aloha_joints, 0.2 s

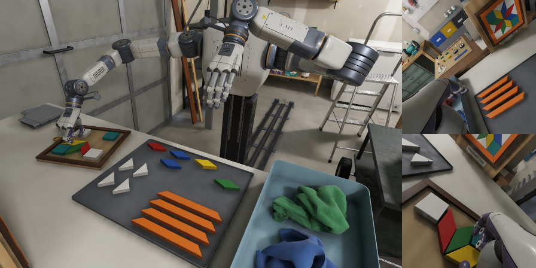R joints 58 74 -74 78 99 -38 -21, 566 -500 44, -1 3 -100, 96 28 0, 30, tips 16 16 107, 16 78 107, 6 44 74, -10 40 65, -21 39 59. L joints 101 38 -73 112 72 -98 70, 525 112 359, 0 0 -100, -100 0 0, 96, tips 15 12 123, 21 -106 124, 4 -106 125, -13 -107 122, -28 -104 102. Torso joints 687. Base. Camera 1102 347 608, -77 -37 -52, -45 89 3
[1.770, 0.666, -1.274, 1.962, 1.252, -1.708, 1.222, 1.00, 0.015, 0.012, 0.123, 0.021, -0.106, 0.124, 0.004, -0.106, 0.125, -0.013, -0.107, 0.122, -0.028, -0.104, 0.102, 1.004, 1.300, -1.294, 1.368, 1.736, -0.660, -0.367, 0.31, 0.016, 0.016, 0.107, 0.016, 0.078, 0.107, 0.006, 0.044, 0.074, -0.010, 0.040, 0.065, -0.021, 0.039, 0.059, 0.687, 0.000, 0.000, 0.000]

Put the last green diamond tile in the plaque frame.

[1.770, 0.666, -1.274, 1.961, 1.252, -1.707, 1.221, 1.00, 0.015, 0.012, 0.123, 0.021, -0.106, 0.124, 0.004, -0.106, 0.125, -0.013, -0.107, 0.122, -0.028, -0.104, 0.102, 1.018, 1.311, -1.314, 1.514, 1.576, -0.645, -0.158, 0.31, 0.016, 0.016, 0.107, 0.016, 0.078, 0.107, 0.006, 0.044, 0.074, -0.010, 0.040, 0.066, -0.021, 0.039, 0.060, 0.687, 0.000, 0.000, 0.000]
